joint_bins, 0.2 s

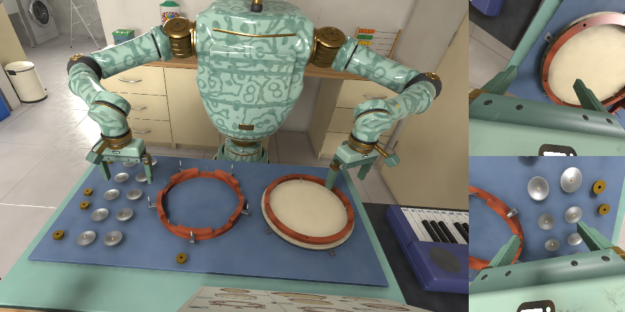R joints 74 61 -68 107 114 -112 80, 481 -326 98, 0 0 -100, 0 -100 0, 110. L joints 76 64 -73 120 113 -110 115, 431 295 98, 0 1 -100, 42 -91 0, 110. Torso joints 255. Base. Camera 991 -29 603, -78 -1 -62, -5 100 5

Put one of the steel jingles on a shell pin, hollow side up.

129 128 128 127 131 127 128 162 128 129 128 128 128 128 128 162 128 128 128 128
